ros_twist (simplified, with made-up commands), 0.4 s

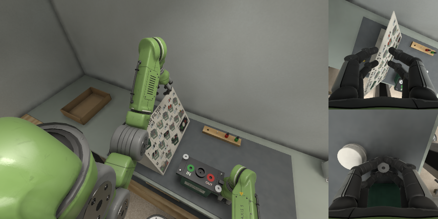R 390 -141 824, 0 1 -100, -100 -1 0, 0, tips 18 -7 146, 18 7 146, -18 8 146, -18 -5 146. L 586 302 1183, 33 6 -94, 34 -94 6, 22, tips 19 19 147, 18 -19 146, -18 -19 147, -18 19 146. Base. Camera 103 37 1644, 60 31 -74, 46 -89 0

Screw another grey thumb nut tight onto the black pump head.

right_twist: {linear: {x: 0.007, y: -0.005, z: 0.060}, angular: {x: 0.00, y: 0.00, z: 0.00}}
right_gripper: {position: 0.000}
right_thumb: {thumb_x: 0.000, thumb_y: 0.000, thumb_z: 0.000}
right_index: {index_x: 0.000, index_y: 0.000, index_z: 0.000}
right_middle: {middle_x: 0.000, middle_y: 0.000, middle_z: 0.000}
right_ring: {ring_x: 0.000, ring_y: 0.000, ring_z: 0.000}
left_twist: {linear: {x: 0.000, y: 0.000, z: 0.000}, angular: {x: 0.00, y: 0.00, z: 0.00}}
left_gripper: {position: 0.022}
left_thumb: {thumb_x: 0.000, thumb_y: 0.000, thumb_z: 0.000}
left_index: {index_x: 0.000, index_y: 0.000, index_z: 0.000}
left_middle: {middle_x: 0.000, middle_y: 0.000, middle_z: 0.000}
left_ring: {ring_x: 0.000, ring_y: 0.000, ring_z: 0.000}
cmd_vel: {linear: {x: 0.000, y: 0.000}, angular: {z: 0.000}}
